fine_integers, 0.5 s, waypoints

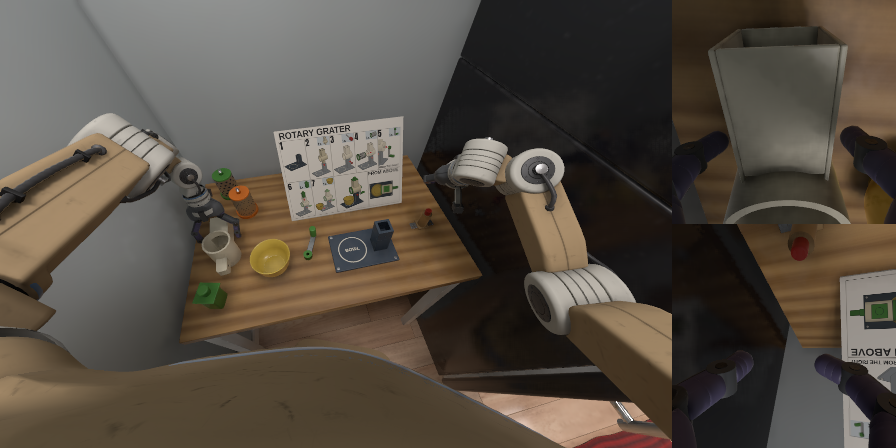R 586 -213 222, 64 -12 -76, 1 99 -14, 44, tips 0 -31 146, 0 30 147. L 404 427 55, -19 -9 -98, 44 -90 0, 81, tips 0 49 146, 0 -49 147. Base. Camera 90 12 660, 57 9 -82, 15 -99 0
58571,-21323,22192,-568,24466,-1803,4432,0,-3059,14582,0,3033,14690,40351,42735,5462,30020,6968,-3118,8133,0,4925,14583,0,-4868,14651,0,0,0

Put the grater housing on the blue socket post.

57981,-21592,19327,-845,24708,-1168,4426,0,-3081,14586,0,3063,14695,40462,42737,5425,29968,6813,-3117,5721,0,3725,14583,0,-3668,14651,3,0,1
